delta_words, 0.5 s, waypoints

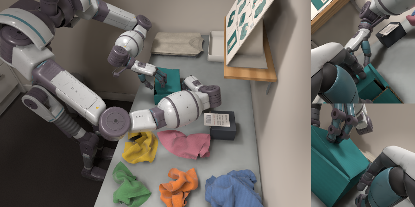R 111 878 942, -15 88 45, -28 -47 83, 8, tips 22 44 153, 30 72 154, 6 72 154. L -55 828 951, 36 93 0, -91 36 21, 48, tips 22 -26 153, 29 -95 155, 6 -94 155. Base. Camera 1728, -5 71 70, 100 7 0

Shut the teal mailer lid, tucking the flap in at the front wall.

R right 2 down 1 near 1 tipaway 0 open 1t500500501i500500500m500500500 L left 3 down 21 away 1 tipaway 1 tipleft 3 close 6t500501500i501509499m500503500 B499501500
